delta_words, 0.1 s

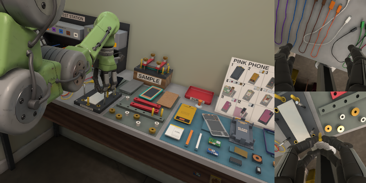R -91 389 735, 1 100 0, 71 -1 -71, 4, tips 18 -10 146, 18 10 146, -18 6 145, -18 -6 145. L -525 352 1044, 0 100 0, 100 0 -5, 126, tips 18 74 147, 18 -74 147, -18 -74 147, -18 74 147. Base. Camera 498, 5 46 88, 99 -11 0

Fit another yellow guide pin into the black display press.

R left 30 down 25 near 1 ccw 17 close 4t500509496i500487495m500489495r500511495 L right 0 B500500500
